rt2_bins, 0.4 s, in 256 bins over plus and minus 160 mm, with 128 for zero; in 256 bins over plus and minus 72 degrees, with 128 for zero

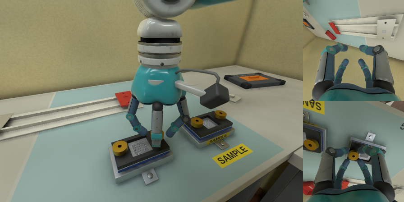R 357 -41 52, 0 1 -100, 17 98 1, 34, tips 0 -23 123, 23 0 123, 0 24 123, -23 0 123. L 418 307 183, 52 -46 -72, -56 45 -69, 41, tips 0 28 123, 27 0 123, 0 -27 123, -27 0 123. Base. Head -6 29. Camera 167 -10 221, 87 -10 -48, -11 -99 0

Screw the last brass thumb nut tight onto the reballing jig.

0 128 128 128 128 128 124 205 128 132 128 125 128 128 128 125 128 132 128 128 128 128 128 128 128 128 172 128 128 128 128 128 128 128 128 128 128 128 128 128 128 128 128 128
